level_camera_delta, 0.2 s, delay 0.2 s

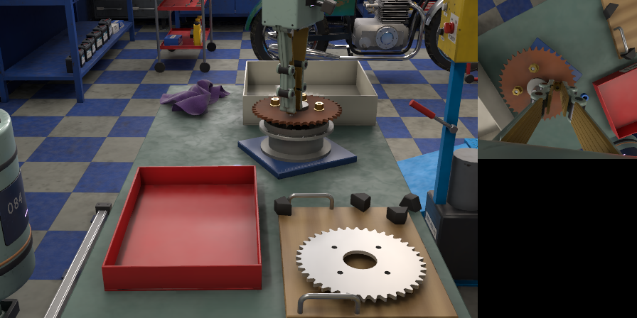R 107 414 1234, 0 100 0, -56 0 -83, 16. Camera 561, 0 41 91, 100 1 0

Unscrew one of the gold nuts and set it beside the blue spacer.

R500495500500497500493
